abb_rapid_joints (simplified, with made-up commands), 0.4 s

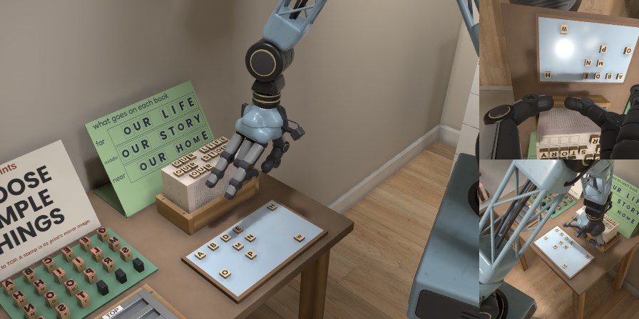R joints 38 34 27 125 -22 25 -68, 575 -109 898, 4 10 -99, 29 95 10, 17, tips 0 -21 158, 30 124 157, 0 19 160, -30 123 159. Torso joints 533. Camera 131 787 1608, 40 -73 -56, -88 -47 -2
MoveAbsJ [37.9,34.4,27.1,124.7,-21.8,25.0,-68.2], v10, fine, tool0;
g_MoveTo 16.9;
Set_thumb [0.0,-21.2,157.6];
Set_index [30.3,124.2,157.0];
Set_middle [0.0,19.1,159.8];
Set_ring [-30.3,122.8,158.7];
Set_torso [532.8];

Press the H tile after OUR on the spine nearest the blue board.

MoveAbsJ [33.0,39.3,19.2,126.5,-27.2,17.7,-65.3], v200, fine, tool0;
g_MoveTo 17.0;
Set_index [30.3,124.2,156.9];
Set_middle [0.0,19.2,159.7];
Set_ring [-30.3,124.5,157.2];
